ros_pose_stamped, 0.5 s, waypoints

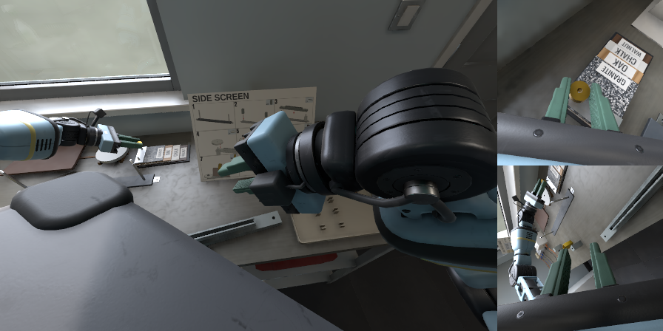R 313 138 328, -1 74 -67, 0 -67 -74, 26. L 442 682 65, 70 -31 -64, -41 -91 -1, 25. Base. Head 29 49. Camera 172 37 553, 58 31 -75, 48 -88 0
right_pose: {position: {x: 0.3129, y: 0.1383, z: 0.3276}, orientation: {x: -0.913, y: 0.000, z: 0.005, w: 0.407}}
right_gripper: {position: 0.0261}
left_pose: {position: {x: 0.4422, y: 0.6820, z: 0.0646}, orientation: {x: 0.884, y: -0.193, z: 0.417, w: 0.086}}
left_gripper: {position: 0.0248}
base: {forward: 0.0000, left: 0.0000, turn_left: 0.000}
head: {pan: 0.498, tilt: 0.851}

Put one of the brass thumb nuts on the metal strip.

right_pose: {position: {x: 0.3136, y: 0.1388, z: 0.3267}, orientation: {x: -0.915, y: 0.002, z: 0.002, w: 0.404}}
left_pose: {position: {x: 0.4422, y: 0.6820, z: 0.0546}, orientation: {x: 0.886, y: -0.193, z: 0.412, w: 0.090}}
left_gripper: {position: 0.0121}
base: {forward: -0.0002, left: 0.0001, turn_left: 0.000}
